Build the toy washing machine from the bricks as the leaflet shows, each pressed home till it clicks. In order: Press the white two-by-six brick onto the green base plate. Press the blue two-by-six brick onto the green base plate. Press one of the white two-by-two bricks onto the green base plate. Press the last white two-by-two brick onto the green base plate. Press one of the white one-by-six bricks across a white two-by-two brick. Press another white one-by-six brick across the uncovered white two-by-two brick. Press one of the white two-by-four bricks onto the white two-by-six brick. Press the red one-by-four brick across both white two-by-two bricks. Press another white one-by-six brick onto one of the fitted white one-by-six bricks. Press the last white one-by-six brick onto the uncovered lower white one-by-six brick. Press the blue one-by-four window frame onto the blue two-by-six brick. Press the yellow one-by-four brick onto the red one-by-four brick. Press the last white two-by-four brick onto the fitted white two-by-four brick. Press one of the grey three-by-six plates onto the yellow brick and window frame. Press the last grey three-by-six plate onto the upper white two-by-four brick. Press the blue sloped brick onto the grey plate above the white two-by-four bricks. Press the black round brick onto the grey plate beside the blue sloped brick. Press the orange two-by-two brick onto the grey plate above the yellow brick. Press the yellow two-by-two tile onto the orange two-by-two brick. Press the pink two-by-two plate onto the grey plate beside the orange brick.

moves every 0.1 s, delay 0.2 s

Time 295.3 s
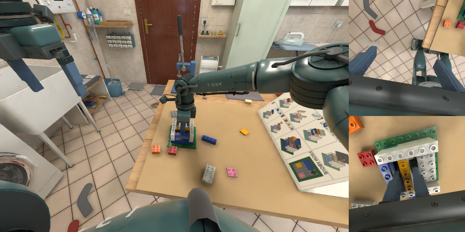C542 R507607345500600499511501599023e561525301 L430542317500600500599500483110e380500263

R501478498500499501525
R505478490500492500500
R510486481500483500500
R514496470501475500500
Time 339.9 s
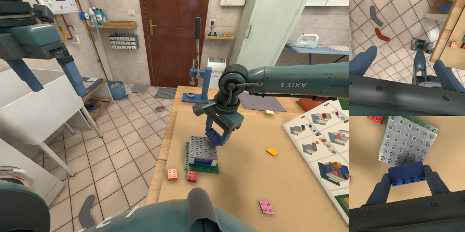C542 R533592324500600499446501584063e598523288 L430542317500600500599500483110e380500263

R484506507500464500500e484504510
R486507506500466500500
R488509505501470500500
R492511503501478500500
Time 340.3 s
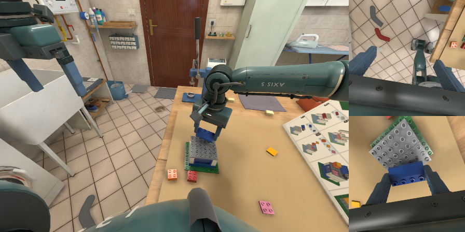C542 R526594327500600499411501546063e591525292 L430542317500600500599500483110e380500263

R496511502500486500500
R499507501500493500500
hold
hold
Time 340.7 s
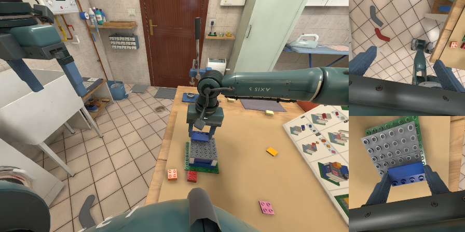C542 R522598328500600499401501514063e588529295 L430542317500600500599500483110e380500263

hold
hold
R499500501501500499500
R499501501
R500502500
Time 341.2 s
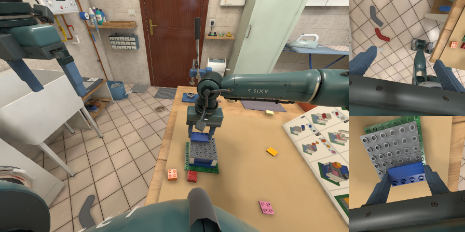C542 R522599328500600499401500512063e588529295 L430542317500600500599500483110e380500263

R500503500
R500504500
R500507500
R500510500
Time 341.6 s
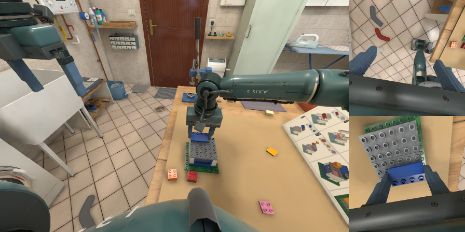C542 R522600329501600500401501512063e588529295 L430542317500600500599500483110e380500263

R500511499500500500500
hold
hold
hold
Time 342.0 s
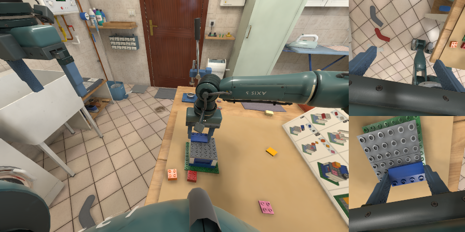C541 R522601329501600501401501512063e587530295 L430542317500600500599500483110e380500263

R500512500
R500514500
R500508499
R500501499500500500510
R500499499499500500508
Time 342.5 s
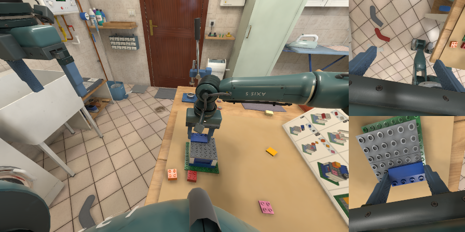C541 R522601329501600501401501512063e587530296 L430542317500600500599500483110e380500263

hold
hold
R500497500
R500487500
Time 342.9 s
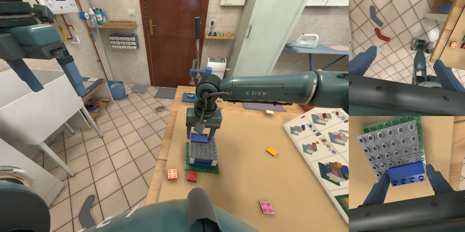C542 R522601329501600501401501512071e588530295 L430542317500600500599500483110e380500263

R504476500500500500475
R519473500500499500500
R534478500500497501500
R538489500500497501500e528493482
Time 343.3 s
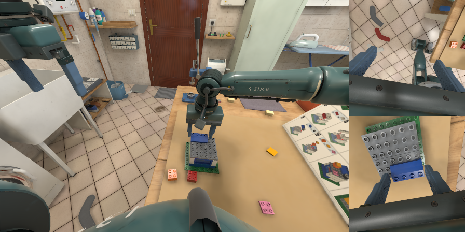C542 R523596329501600501401501512062e588527294 L430542317500600500599500483110e380500262

R532499501e523499485
R518502500499499500500e512501492
hold
hold
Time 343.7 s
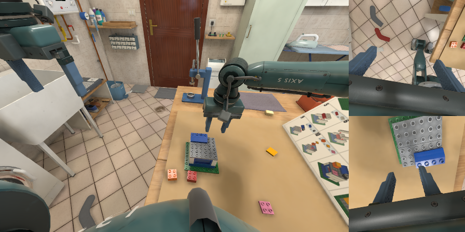C542 R536590329500600501400500508046e599525287 L430542317500600500599500483110e380500263

hold
B499498497
B498494487
B497488473
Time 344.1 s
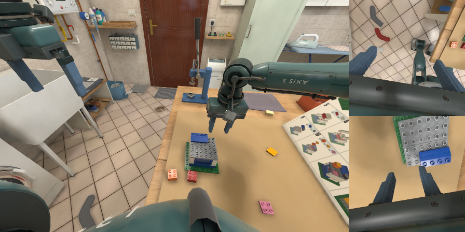C542 R538590329500600500400500508046e600525287 L430542317500600500599500483110e380500263

B495482458
B493477446
R501500500 B492473436
B491470429
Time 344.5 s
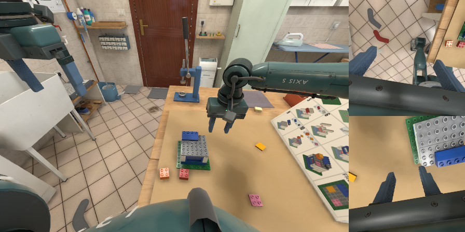C542 R538590329500600500400500508046e600525287 L430542317500600500599500483110e380500262

B490468425
B490468425
B490469427
B491472432
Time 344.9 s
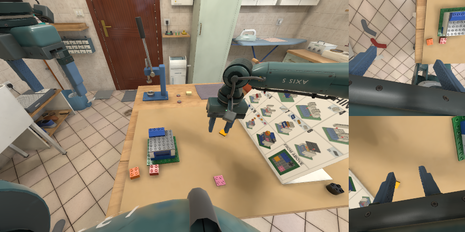C542 R538590329500600500400500508046e600525286 L430542317500600500599500483110e380500262

B492475440
B494479451
B496485464
B498491478
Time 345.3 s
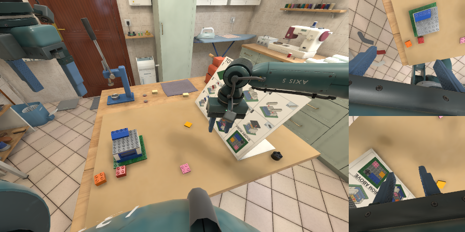C542 R538590329500600500400500508046e600525287 L430542317500600500599500483110e380500263

hold
hold
hold
hold
